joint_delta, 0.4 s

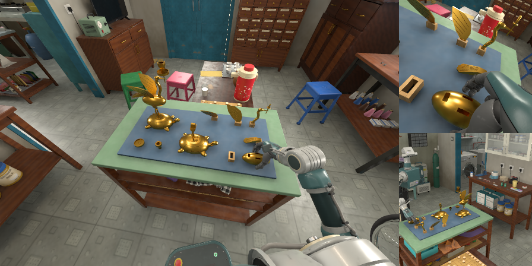R joints -19 35 24 128 41 -75 32, 406 -321 38, 9 28 -96, 94 -34 -1, 70, tips 15 4 124, 24 89 126, 6 90 125, -10 40 66, -22 39 60. Torso joints 648. Base. Camera 127 -18 586, 64 -11 -76, -18 -98 0

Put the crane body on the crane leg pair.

R500500500500500500500490t500505500i500496500m500495500r500499499l500500500 B500500500
